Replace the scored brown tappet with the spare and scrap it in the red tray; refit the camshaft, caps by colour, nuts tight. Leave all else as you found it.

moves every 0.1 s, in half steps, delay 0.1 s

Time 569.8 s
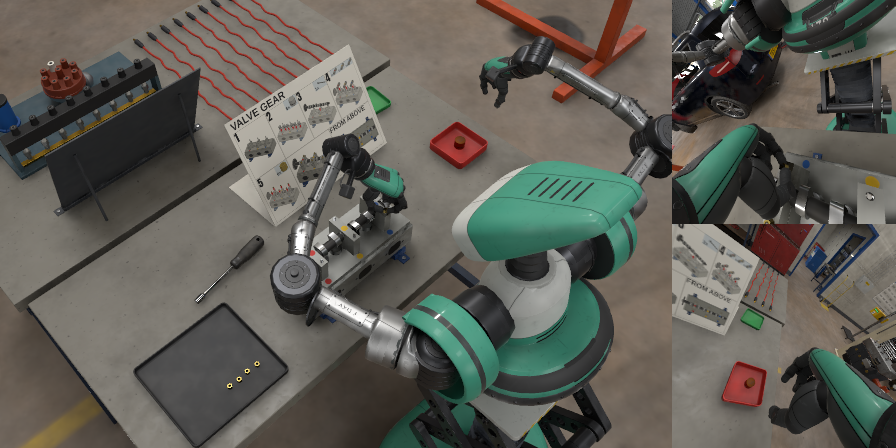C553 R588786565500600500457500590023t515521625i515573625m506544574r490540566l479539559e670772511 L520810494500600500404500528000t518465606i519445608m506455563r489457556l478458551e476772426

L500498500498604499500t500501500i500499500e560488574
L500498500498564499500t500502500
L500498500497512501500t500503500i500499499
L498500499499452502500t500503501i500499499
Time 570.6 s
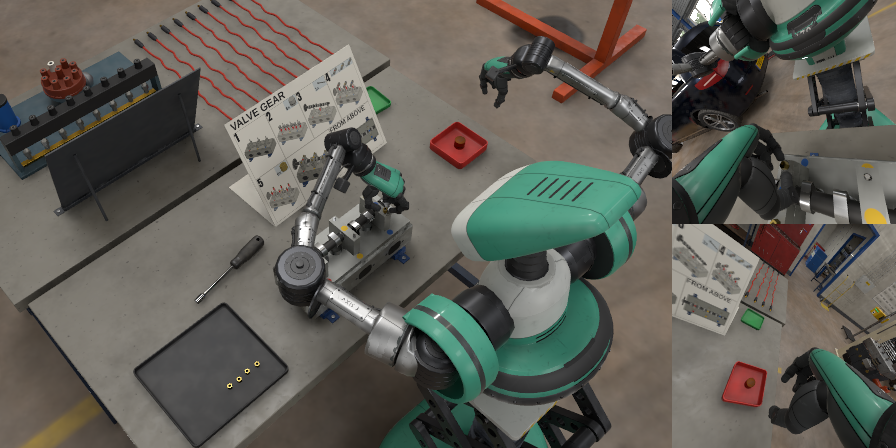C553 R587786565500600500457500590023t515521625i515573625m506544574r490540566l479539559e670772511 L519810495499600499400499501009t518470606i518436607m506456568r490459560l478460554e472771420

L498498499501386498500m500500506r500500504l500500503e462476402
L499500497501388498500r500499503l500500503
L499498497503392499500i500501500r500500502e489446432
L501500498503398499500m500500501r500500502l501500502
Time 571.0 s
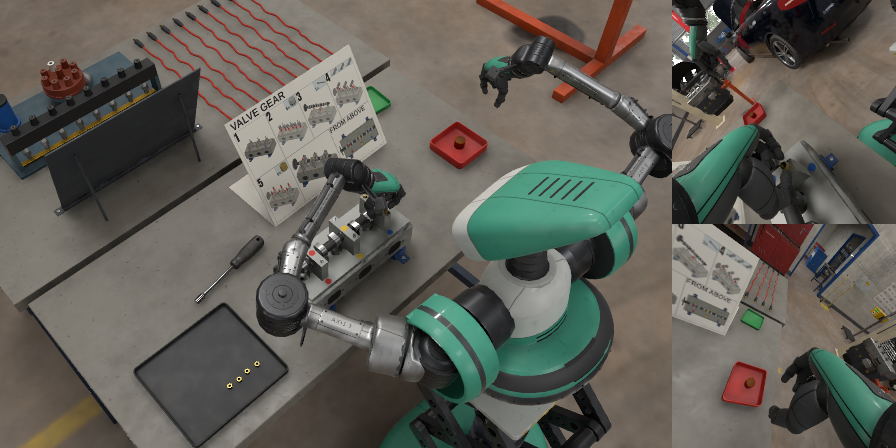C553 R588786565500600500457500590023t515521625i515573625m506544574r490540566l479539559e670772511 L519810494499600499431499427008t517469606i518436608m506457573r490459564l478461558e467763403

L501498498502406501500m500500501
L501498498500410500500l501500501e516440491
L499498497500410500500
L499500497499408502500r500501501e520460527
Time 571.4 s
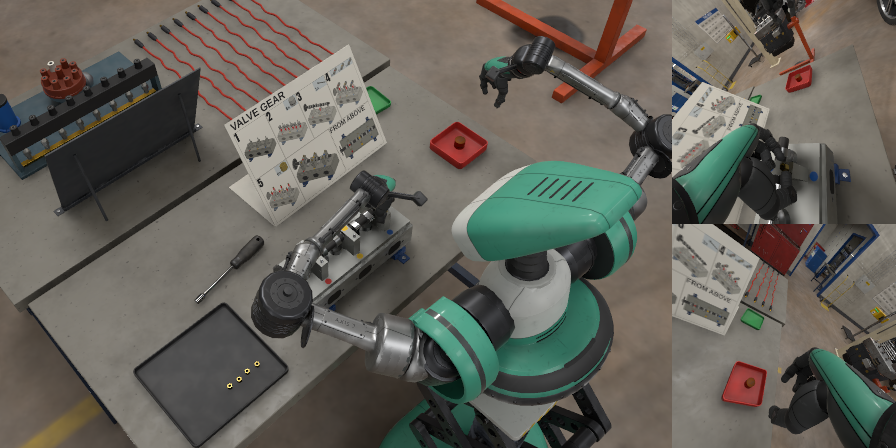C553 R588787565500600500457500590023t515521625i515573625m506544574r490540566l479539559e670772511 L519810494501600499493499400007t517469606i518437608m506457574r490459565l479460559e469751399

L501500498499400502500
L501500498499390502500
L501500498499386504500e555458587
L503498499499386504500
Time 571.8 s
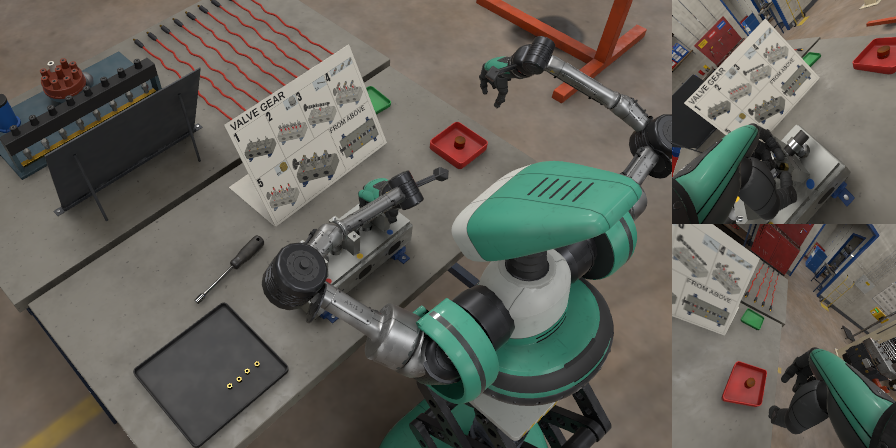C553 R588786565500600500457500590023t515521625i515573625m506544574r490540566l479539559e670772511 L519810494502600500565499424007t517469606i518437608m506457574r490460566l479461559e477744413

L503500497499386504500e568478592
L503500497499386504500t500497500i500503500
L503500497497388503500t500495500i500505500e563502577
L506500496497388501500i501505500e565498565
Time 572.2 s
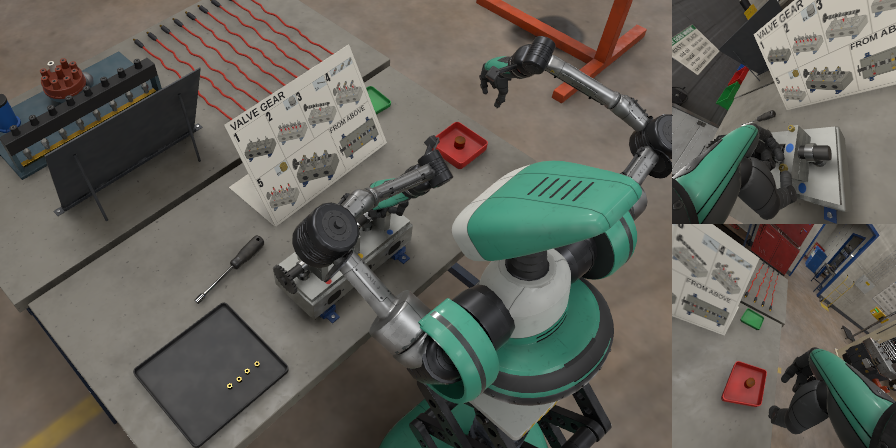C553 R588786565500600500457500590023t515521625i515573625m506544574r490540566l479539559e670772511 L519810493501600501600499497004t517467607i518439608m506457574r490460566l479461559e490741430

L505500498497386501500t500502500i500505500e575482551
L503498499497394501500i500505500e568482540
L503498499498434499500i500505500
L503498499498476499500t500499499i500501499
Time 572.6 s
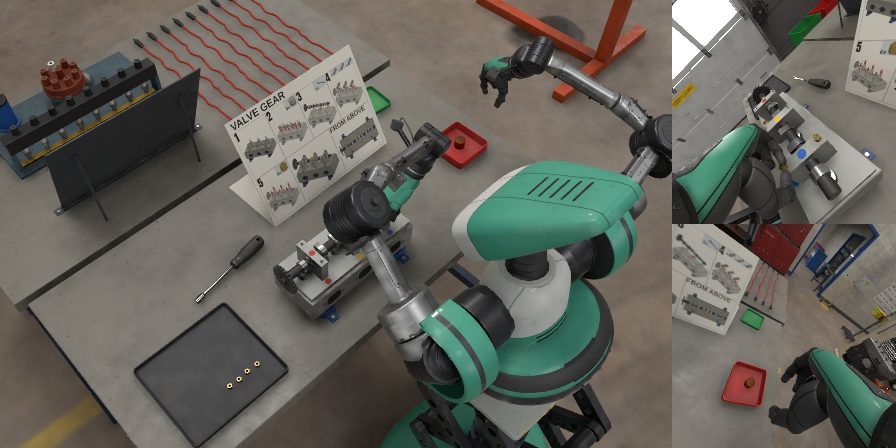C553 R588786566500600500457500590023t515521625i515573625m506544574r490540566l479539559e670772511 L520810493500600500578500562004t517469607i518443609m506457574r490460566l479461559e502739438

Lt501495498i501504497m500500498r500499498l500500499
Lt501492496i501506495m500500497r500500497l500500497
Lt501494498m500500497r500500497
L502498501500500500500t500494498i501507496m500500497r500500497l501500497
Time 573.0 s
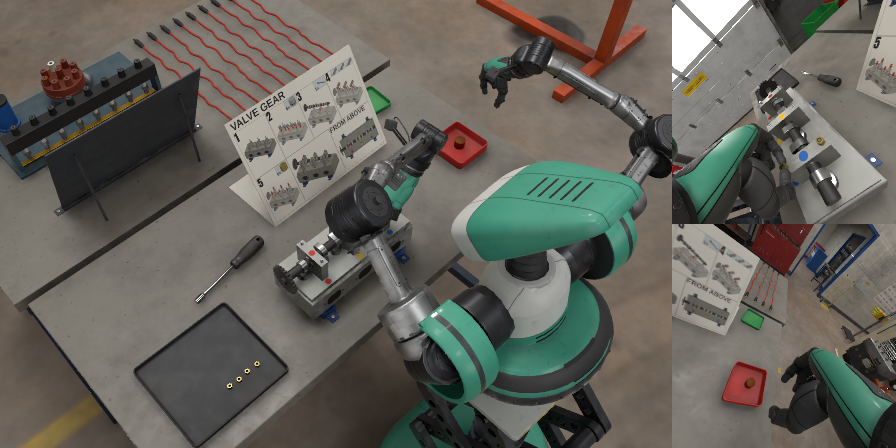C553 R588786565500600500457500590023t515521625i515573625m506544574r490540566l479539559e670772511 L520810493500600500577500564000t518465605i519444608m506457571r490460564l479460557e503739438

L500498500500524500500t500494498i502508496m500500497r500500497
L500500500500570500500m500500497r500500497l501499498e488476474
L497500501501602498500m500500497r500500497l500500498
L497498501501612498500m500500497l500500498
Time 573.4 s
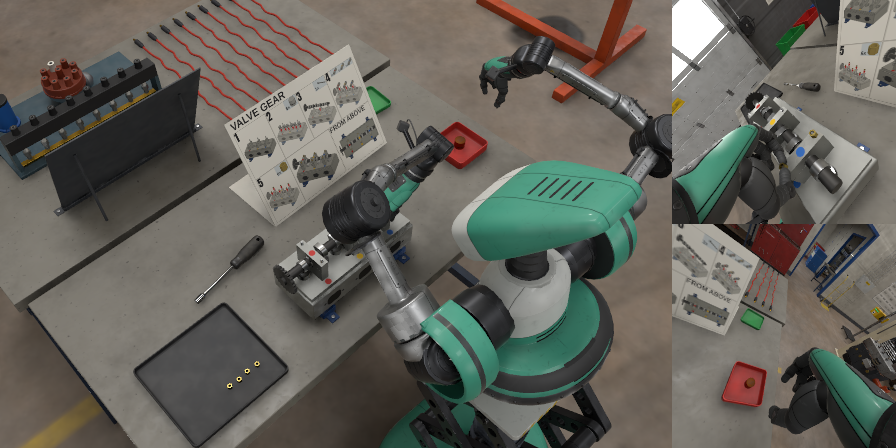C553 R588786565500600500457500590023t515521625i515573625m506544574r490540566l479539559e670772511 L519810493500600500597500525000t518465606i520444608m507456568r490460560l479460554e499735433

L497498501500612500500m500500497r500499497l500500498e450480434
L497500501500612500500
L497500501500612500500m500499498l500499499e434504420
L499500502501612498500
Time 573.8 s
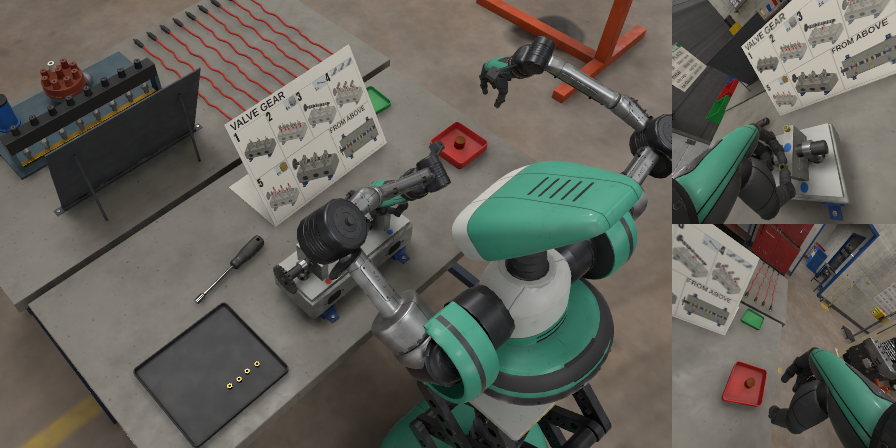C553 R588786565500600500457500590023t515521625i515573625m506544574r490540566l479539559e670772511 L519810493500600500589500454000t518465606i520444608m507456565r490459558l479460552e491733423

L499500502501612498500m500499498r500499499l500499499e432534415
L499500502499612497500
L499500502501606498500e451548432
L499498502501596498500r499499499
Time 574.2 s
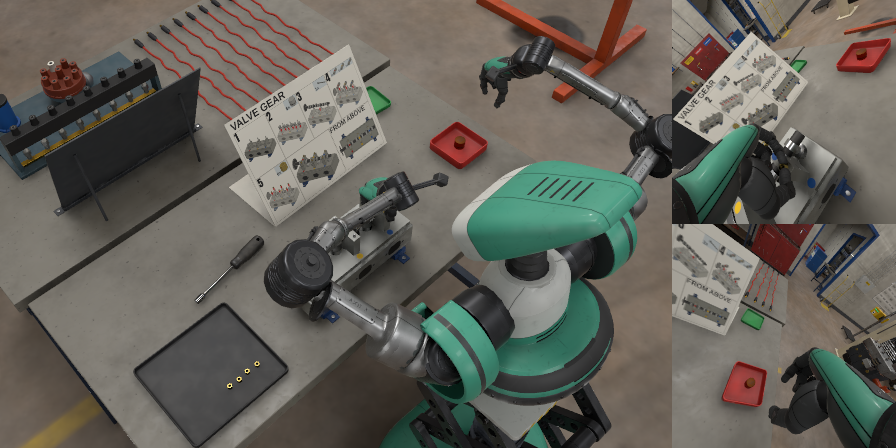C553 R588786565500600500457500590023t515521625i515573625m506544574r490540566l479539559e670772511 L519810494499600499525499403000t518465606i520444608m507455563r490458557l478459551e476740406

L499498502501588498500
L499500502501586498500
L499500502501586498500e473580505
L501500503499590497500e477606528
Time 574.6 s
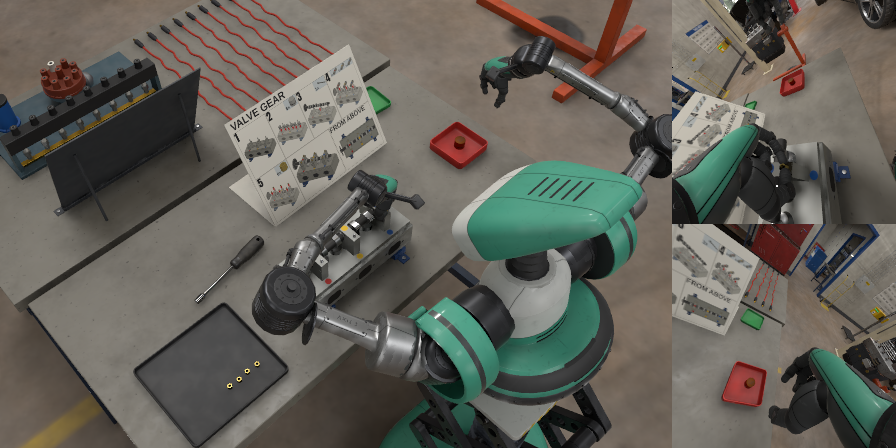C553 R588786565500600500457500590023t515521625i515573625m506544574r490540566l479539559e670772511 L519810494498600500460500408000t518465606i520445608m507455563r490458556l478459551e469751399

L499500502497600497500e491598548
L499500502497610497500
L502500501497612497500
L502500501497614497500
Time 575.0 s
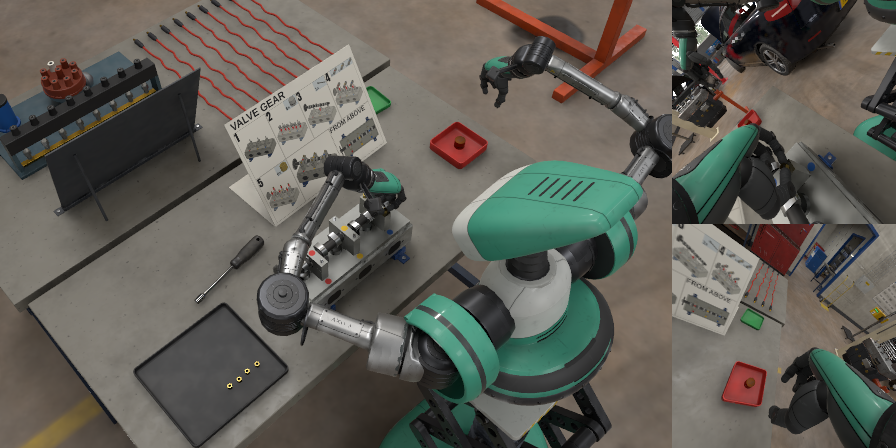C553 R588786565500600500457500590023t515521625i515573625m506544574r490540566l479539559e670772511 L519810494499600501405499470000t518465606i520444608m507455563r490458556l478459551e469771412

L502500501497614497500e547512597
L503500499496614499500t500496498i500505497e557490594
L501500498498614499500t500499500i500501500
L501498498498596499500t500501500i500499500e555490570
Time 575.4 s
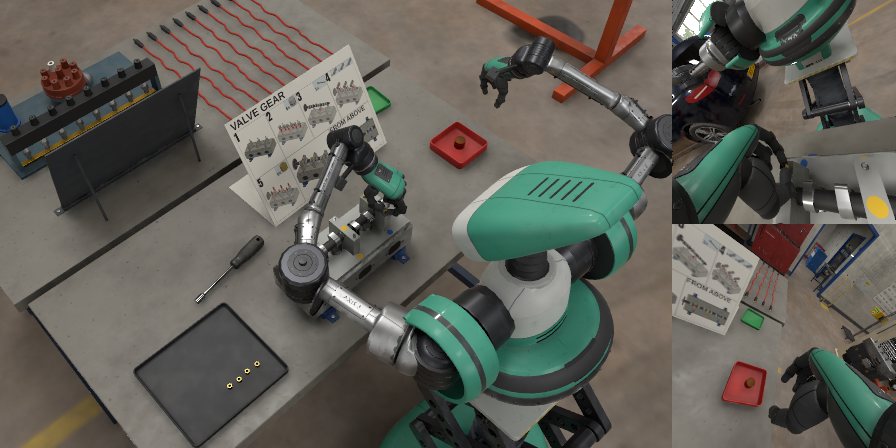C553 R588786565500600500457500590023t515521625i515573625m506544574r490540566l479539559e670772511 L520810494500600501414499551000t518465606i519443609m507455563r490458556l478459551e480771431

L501500498496552500500t500502500
L500500500496500500500t500503501i500499499
L498500499497442501500t500503500i500498499
L497498501499404502500t500504500i500494499m500501503r500501502l500501502e449502436
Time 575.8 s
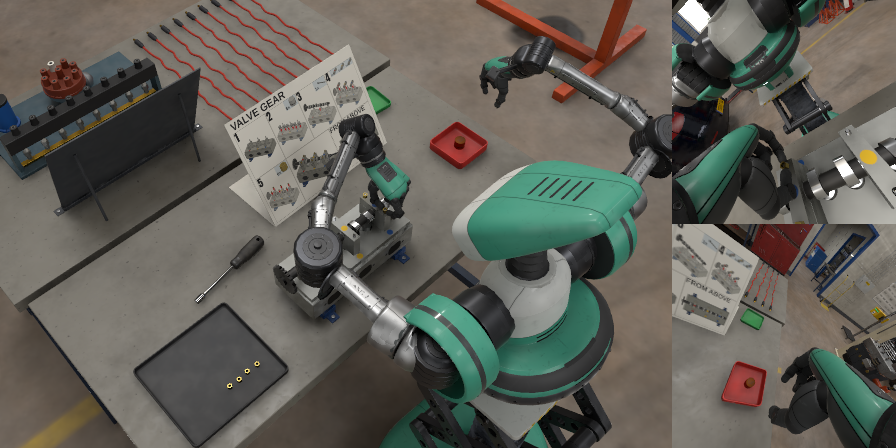C553 R588787566500600500457500590023t515521625i515573625m506544574r490540566l479539559e669772511 L520811494499600500416499555004t518468606i520441608m507455563r490458556l478459551e481771432

L496498500500388500500t500502500i499495500m500501506r500501504l500501503
L498498499501386498500t499501500l501503504e445492402
L499498497501386498500m500500506r500501506l501501505
L498496499501386498500i499500500m500500506e465474406
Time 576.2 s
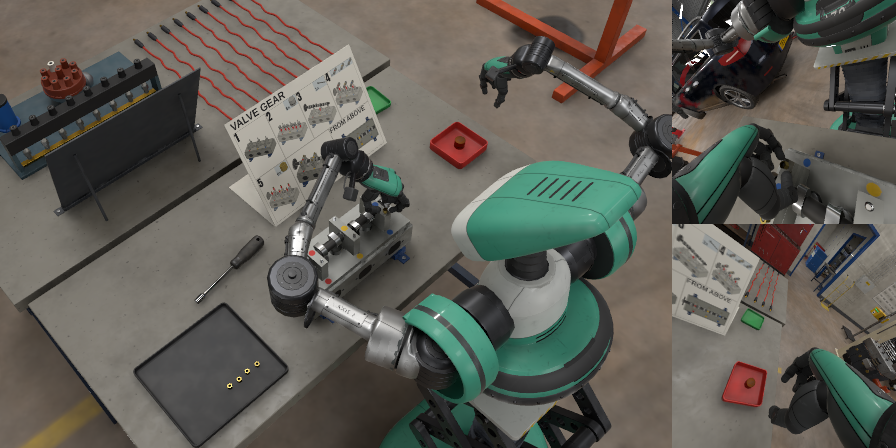C553 R588786565500600500457500590023t515521625i515573625m506544574r490540566l479539559e670772511 L519810495499600500403499476008t518470606i519436608m507456569r490459561l479461556e470770414

L499500497501388498500r500500504l500499503
L499498497501394498500r500500502l500500502e491440433
L501498498501400498500r500500502
L501498498500406500500m500500501
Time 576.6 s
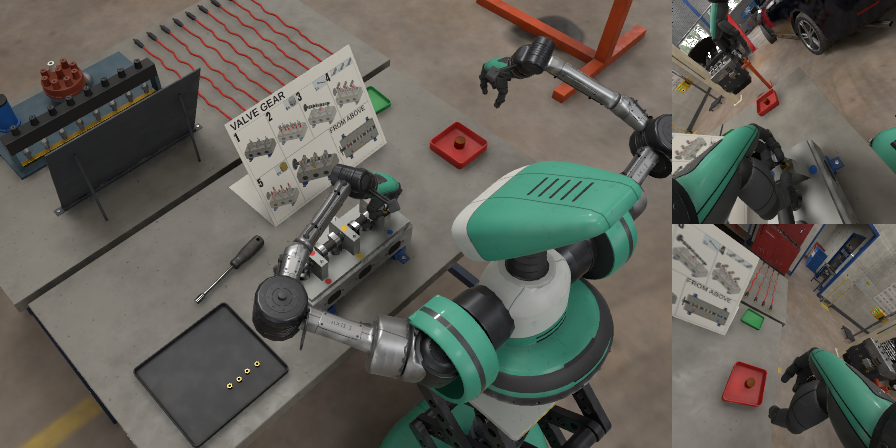C553 R588786565500600500457500590023t515521625i515573625m506544574r490540566l479539559e670772511 L518810495499600500441499419008t518470606i518436608m507456573r490460565l478461559e467762402

L501500498500410500500
L499500497500410500500
L500500496499406502500
L501500498499396502500
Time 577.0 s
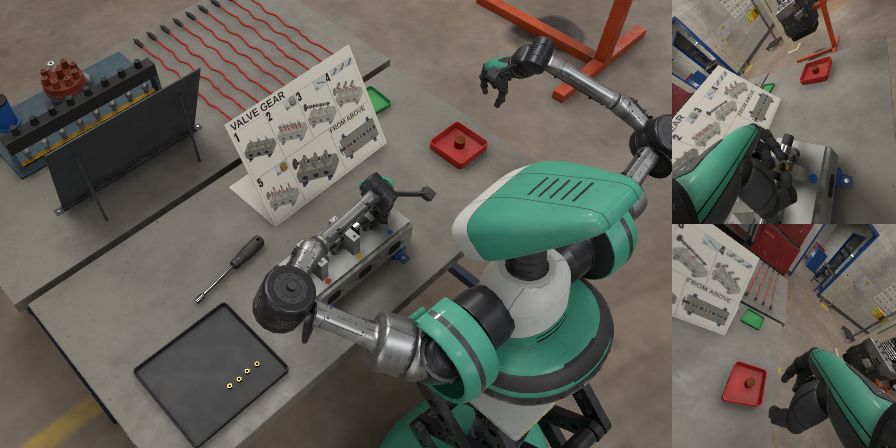C553 R588786565500600500457500590023t515521625i515573625m506544574r490540566l479539559e670772511 L519810494501600499513499401008t518470606i518436608m507456574r490460566l478461559e471749401

L501500498499390502500
L501500498499386504500e558460590
L501500498499386504500
L503500497499386504500e570480592
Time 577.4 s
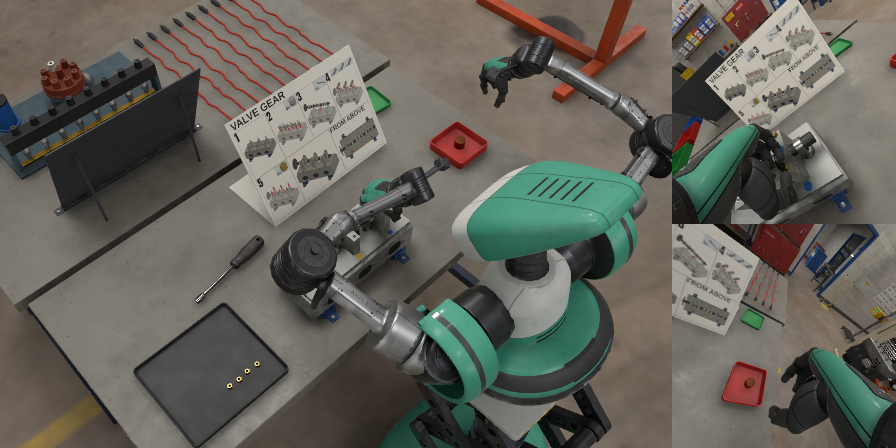C553 R588786565500600500457500590023t515521625i515573625m506544574r490540566l479539559e670772511 L519810494501600501582499442008t518470606i518436608m507456574r490460566l478461559e481741418

L503500497497386503500t500496500i500504500
L503498497497386503500t500495500i500505500
L505500498497386501500i501505500e568496564
L505502498497386501500t500502500i501505500e580474549
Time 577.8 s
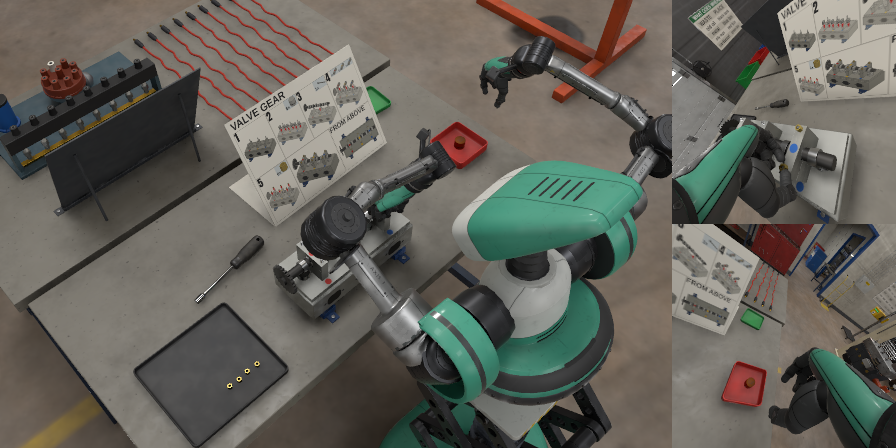C553 R588787565500600500457500590023t515521625i515573625m506544574r490540566l479539559e670772511 L519811493501600501598499522002t517466606i518441608m507456574r490460566l478461559e495741433

L503498497497400501500i501505500e569480539
L503496499497442501500i500505500
Lt500499499i500502498
Lt501495498i501504496m500500497r500500498l501500498
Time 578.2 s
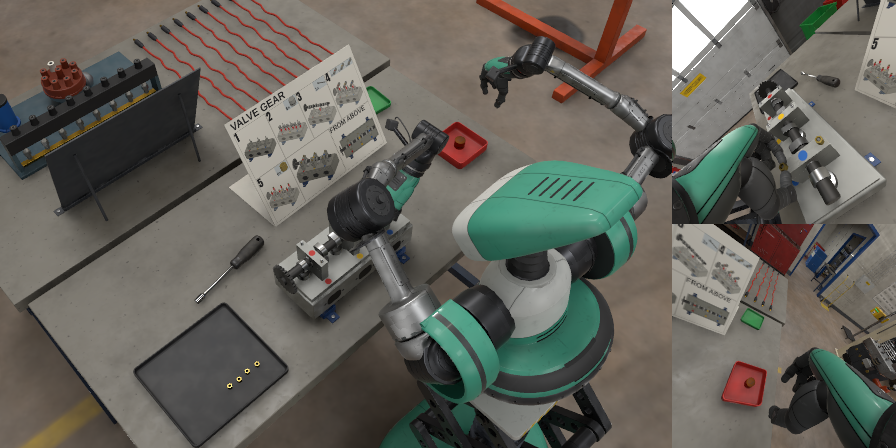C553 R588787566500600500457500590023t515521625i515573625m506544574r490540566l479539559e670772511 L520810493500600500577500564003t517468606i518444609m507456574r490460566l478461559e503738438

Lt501492497i502507495r500500497
L503500499500514500500t500495498i501506496m500500497r500500497l501500497
L500500500500554500500t500494498i501507496m500500497r500500497
L498500499501594498500i501508496m500500497r500500497l501500498e474474460
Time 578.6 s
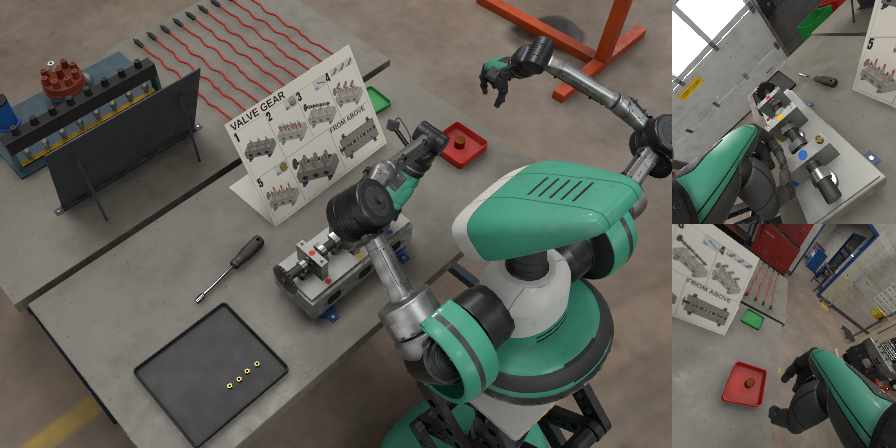C553 R588786566500600500457500590023t515521625i515573625m506544574r490540566l479539559e670772511 L520811493500600500587500550000t518465605i519444608m507456570r490460563l479461556e502737436

L498498499501612498500t500494498m500500497r500500497l500500498
L497498501500614500500m500500497r500500497l500500498e453478438
L497498501500614500500t500494497m500500497l500499498
L497498501500612500500m500500497r500499497l500499498e435502422
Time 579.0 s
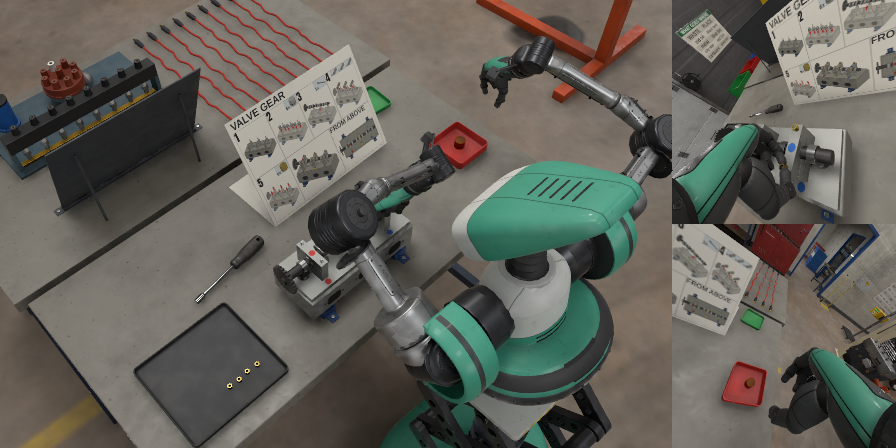C553 R588786565500600500457500590023t515521625i515573625m506544574r490540566l479539559e670772511 L519810493500600500595500469000t518465606i519444608m507456566r490460559l479460554e492733424

L499500502501612498500
L499500502501614498500m500499498l500499498e430530414
L499500502501614498500
L499498502501610498500m500499498r500499499l500499499e446548428
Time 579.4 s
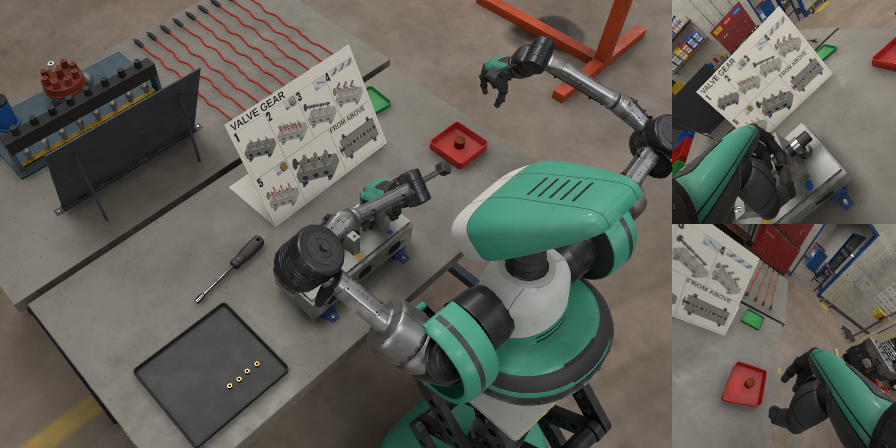C553 R588786565500600500457500590023t515521625i515573625m506544574r490540566l479539559e670772511 L519810494500600499541499409000t518465606i519444608m507455564r490459557l478459551e477739407

L499498502501600498500
L499500502503590499500
L497500501501586498500r499498499
L499498502501586498500e473572498
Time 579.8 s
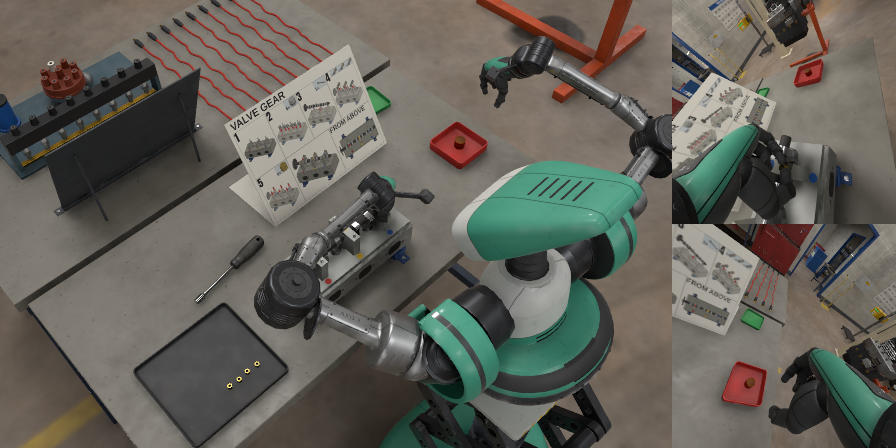C553 R588786565500600500457500590023t515521625i515573625m506544574r490540566l479539559e670772511 L519810494499600500480499402001t518465606i519444608m507455562r490458556l478459551e471747399

L499498502501588498500e476596519
L499500502499598497500e485602539
L499500502499608497500
L499500502499612497500
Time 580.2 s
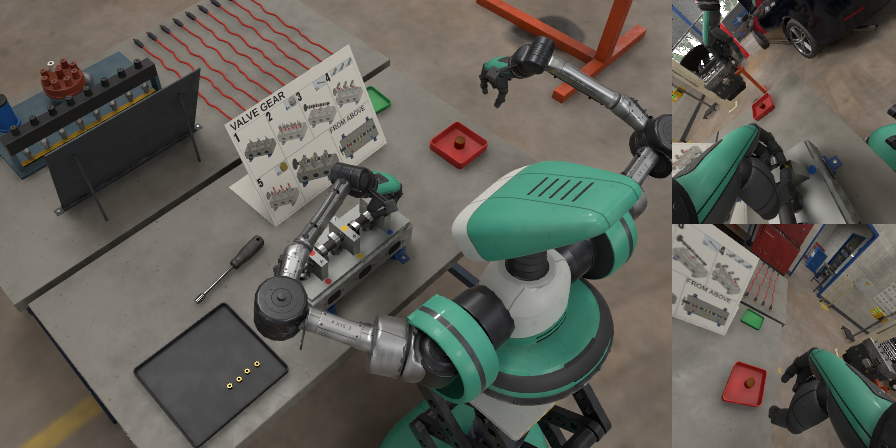C553 R588786565500600500457500590023t515521625i515573625m506544574r490540566l479539559e670772511 L519810494498600500416499446001t519465606i519444608m507455562r489457556l478458551e467768406

L502500501499614497500
L502500501499614497500e543516595
L500500500497614497500t499495498i501506497e553496592
L500500500498614499500t500498499i501502499
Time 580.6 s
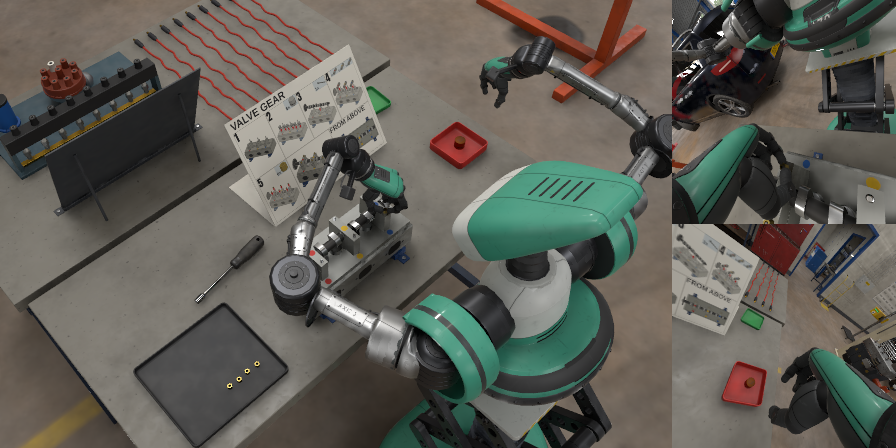C553 R588786565500600500457500590023t515521625i515573625m506544574r490540566l479539559e670772511 L520810494500600501404500526000t519465606i519444608m507455562r489457556l478458551e475772425

L500500500497606501500t500501500i500500499e561490576
L500500500497566501500t500502500i500499500
L500498500497516501500t500503501i500499500
L498500499497458501500t500503500i500498500
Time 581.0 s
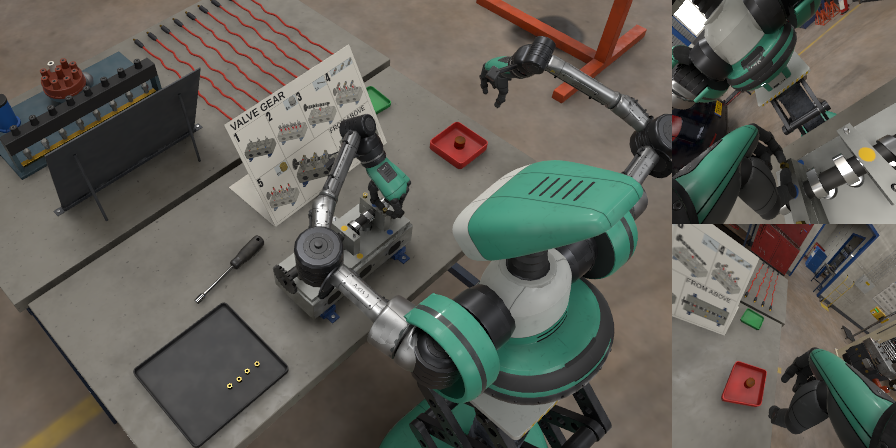C553 R588787566500600500457500590023t515521625i515573625m506544574r490540566l479539559e670772511 L520811494500600501427500568003t519467606i519442609m507455562r489457556l478458551e483771435

L496500499497412501500t500504500i499495499m500501502r500501501l500501501e453502444
L496498500500392500500t499502500i499494499m500501506
L497496501500386500500i499496499r500502506l501502505e444494409
L498498499501386498500i500499500m500500506r500501504l501501504
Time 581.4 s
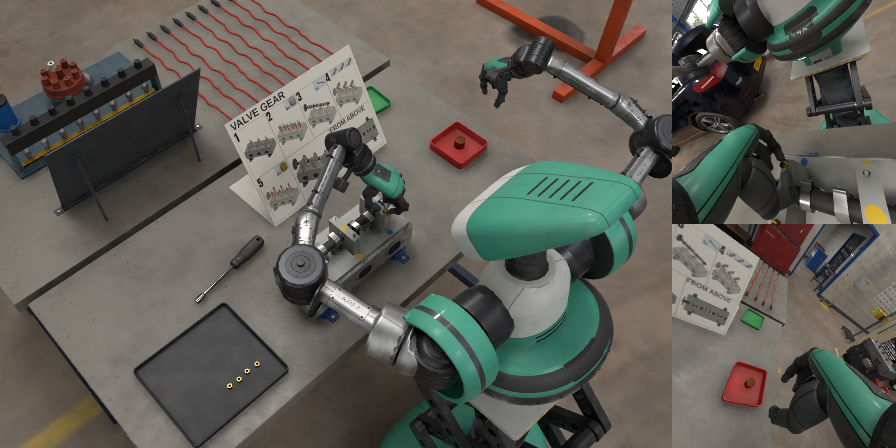C553 R587786566500600500457500590023t515521625i515573625m506544574r490540566l479539559e670772511 L519811495499600500400499503008t518470606i518436607m507456567r490458558l478460553e473770420

L499498497501386498500m499500506l501502504e461478404
L499498497501388498500r501502504l501500504
L499498497501390498500m500500503e488446429
L499500497501398498500r500501503
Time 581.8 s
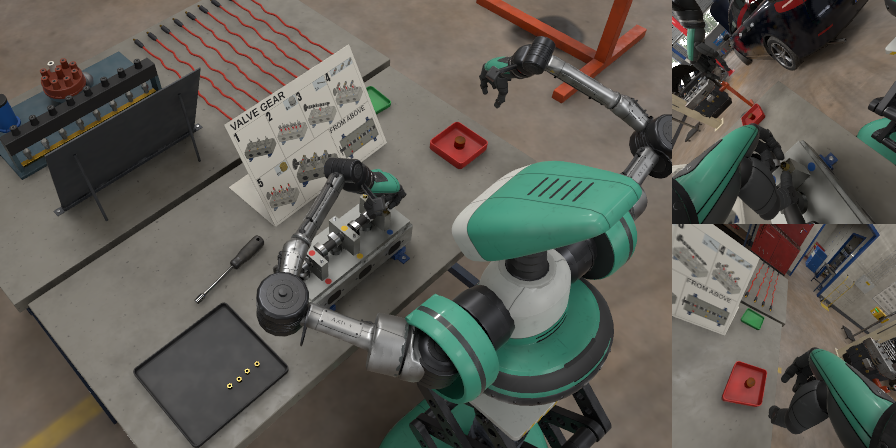C553 R588786565500600500457500590023t515521625i515573625m506544574r490540566l479539559e670772511 L519811495499600499430499429008t518470606i518436608m506456573r490461564l479461558e467763403

L501498498502404501500r500500502l500500501e508436467
L501498498502408501500r500499501
L501498498500410500500r500499501
L501500498500408500500
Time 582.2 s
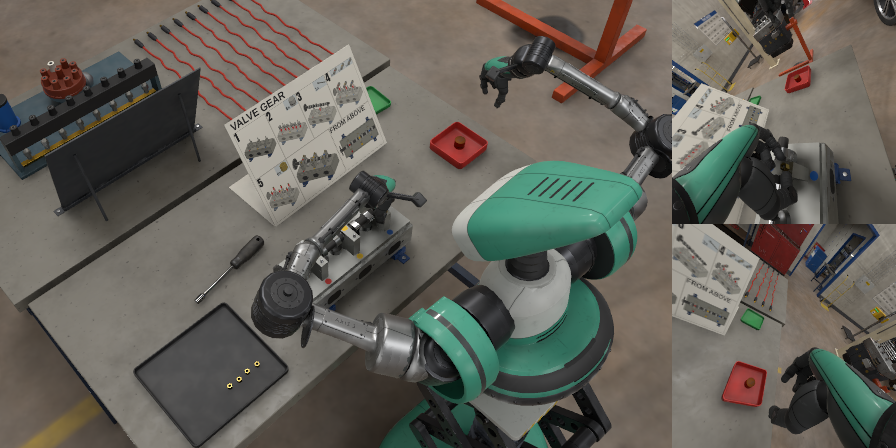C553 R588786565500600500457500590023t515521625i515573625m506544574r490540566l479539559e670772511 L519810494501600499491499400008t518470606i518436608m506456574r490460565l479461559e469751399

L499500497499400502500
L499500497499392504500
L501500498499386504500e555458587
L503498497499386504500
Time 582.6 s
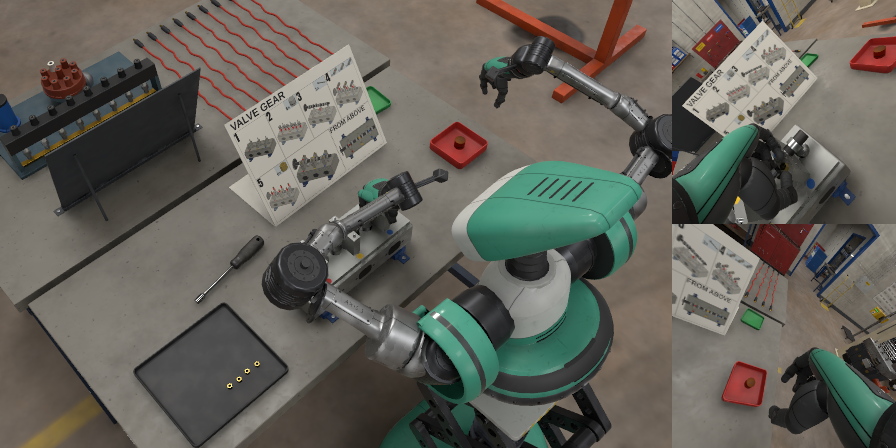C553 R588786565500600500457500590023t515521625i515573625m506544574r490540566l479539559e670772511 L519811494501600500563499422008t518470606i518436608m506456574r490460566l479461559e477743412

L503498497499386504500e570476592
L503500497499386504500t500498500i500502500
L503500497499386504500t499495500i500505500e566502580
L503500497497386501500t500495500e563502566
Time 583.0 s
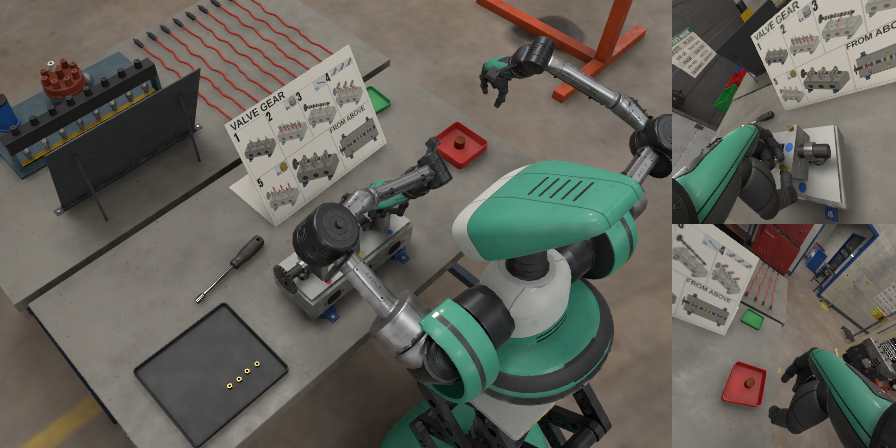C553 R588786565500600500457500590023t515521625i515573625m506544574r490540566l479539559e670772511 L519811493501600501600499495005t518468606i518438608m506456574r490460566l479461559e491740429

L503500497497386501500i501505500e571488554
L504498500497390501500t500503500i500505500e565490543
L503498499499428502500i501505500
L500498500499472502500t500501499i500501499
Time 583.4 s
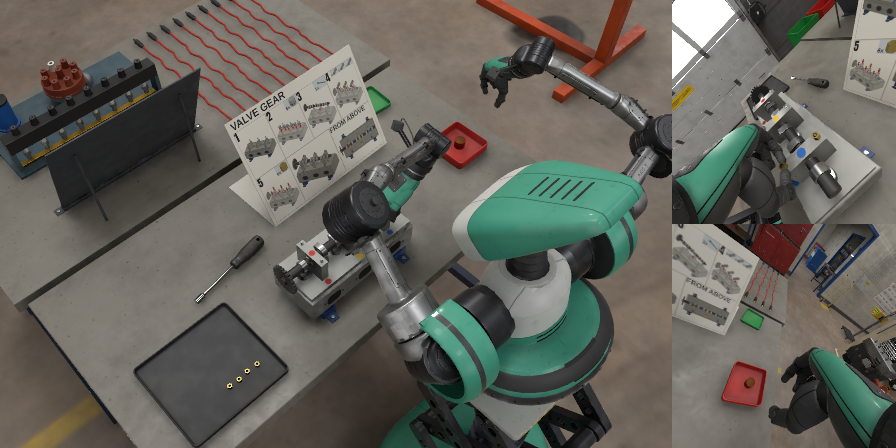C553 R588787566500600500457500590023t515521625i515573625m506544574r490540566l479539559e670772511 L520811493500600500578500562003t517468606i518443609m507456574r490460566l479461559e502739438

Lt501496498i501503497m500500499r500500499l500500499
Lt501493497i501505496m500500497r500500497l500500497
Lt501493497i501507496l501500497
Li501508496m500500497r500500497
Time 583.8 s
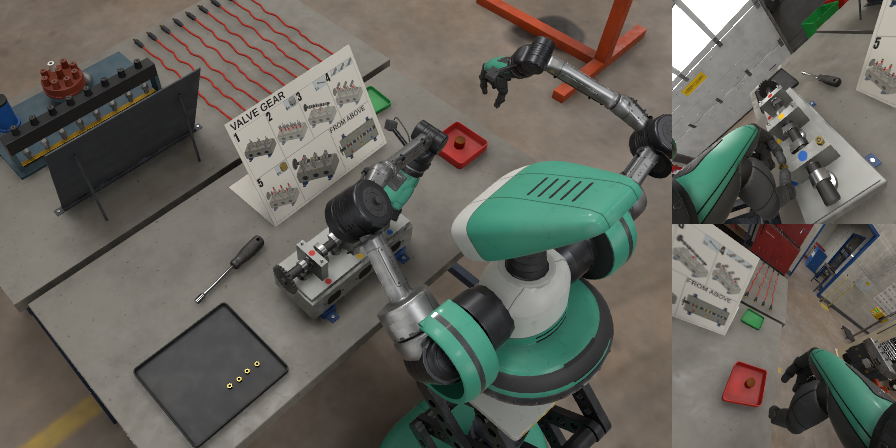C553 R588786565500600500457500590023t515521625i515573625m506544574r490540566l479539559e670772511 L520811493499600500577500564000t518465605i519444607m507456571r490460563l479461557e502740438

L502498501499522497500t500494498m500500497r500500497l501499498
L500500500499564497500m500500497l500500498e486480475
L498500499501598498500m500500497r500500497l500500498
L498500499500612500500m500500497l500500498
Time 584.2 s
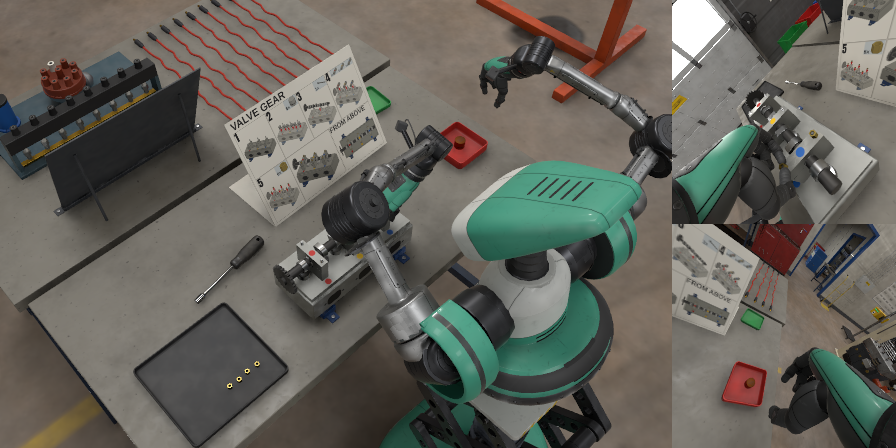C553 R588786565500600500457500590023t515521625i515573625m506544574r490540566l479539559e670772511 L519811493500600500596500528000t518465606i519444608m507456568r491460560l479461554e499736434

L497500501500614500500m500500497r500499497l500499498e451480437
L497500501501614498500
L497500501501612498500m500499497l500499498
L497500501501612498500r499499499e432518415
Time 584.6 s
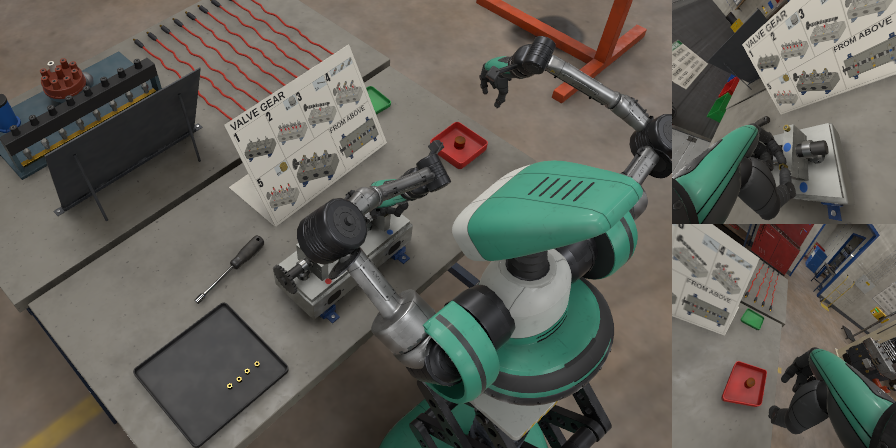C553 R588786565500600500457500590023t515521625i515573625m506544574r490540566l479539559e670772511 L519811493500600500590500456000t518465606i519444608m507456565r491459558l479460552e490734423

L497500501501612498500
L499500502501612498500e439542417
L499500502501608498500r500499499l500499500
L499498502503598499500
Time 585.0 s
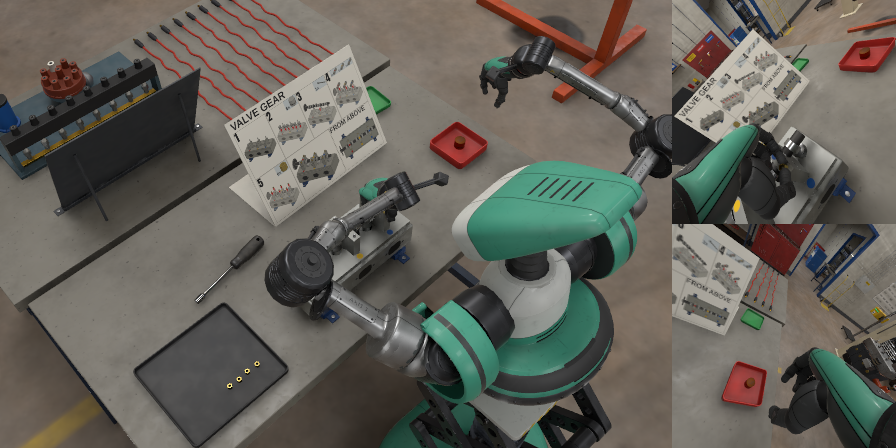C553 R588786565500600500457500590023t515521625i515573625m506544574r490540566l479539559e670772511 L519811494500600499518499402001t518465606i519444608m507455563r490458557l478459551e474743403

L497498501501590498500e470548467
L499498502501586498500
L499498502501586496500e473578503
L501500503501590496500t500492497i502509496r500499499e475604521
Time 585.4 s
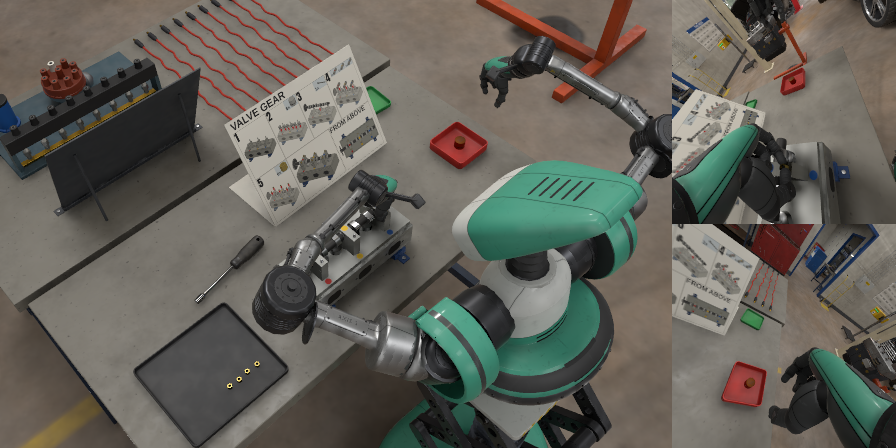C553 R588786565500600500457500590023t515521625i515573625m506544574r490540566l479539559e670772511 L519810494499600500461499408001t518465606i519444608m507455563r490458556l478458551e469750399

L499500502499598497500e489600545
L499500502498608499500
L501502503499612497500
L502502501499614497500e535526590
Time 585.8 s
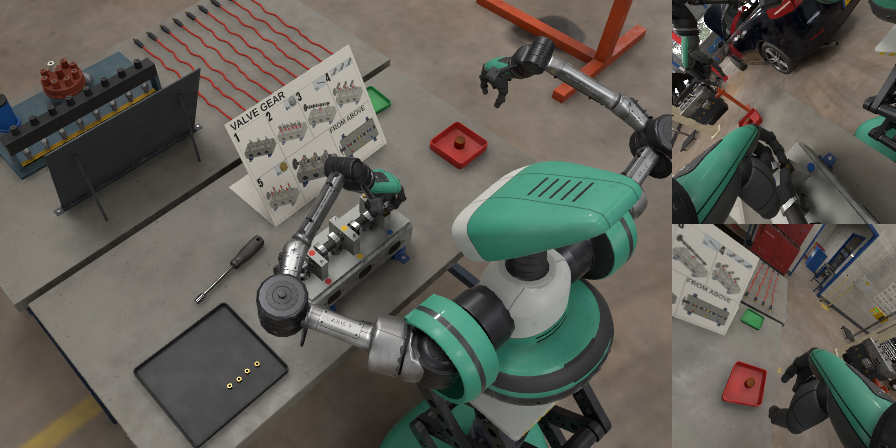C553 R588786565500600500457500590023t515521625i515573625m506544574r490540566l479539559e670772511 L519810494499600501405499468000t519465606i520444609m507455563r490457556l478458551e469771412

L502502501497614497500
L501502498496614499500t499495497i500506496e556494596
L501502498498612499500t500499499i500502499
L500500500497598501500t500501500i501500500e558488573
